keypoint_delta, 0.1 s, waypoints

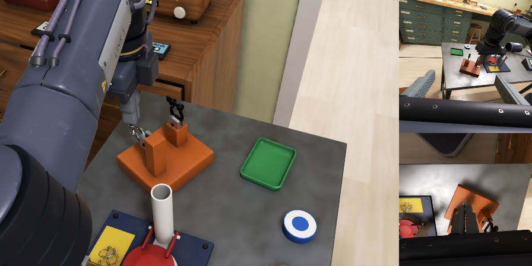R -96 430 455, 0 100 1, 26 -1 97, 3. L -245 240 716, 69 43 -58, -57 -17 -80, 110. Camera 555, 2 72 70, 100 -3 0

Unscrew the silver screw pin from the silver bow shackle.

R499500500498499485506499514 L500500500500500501500500501
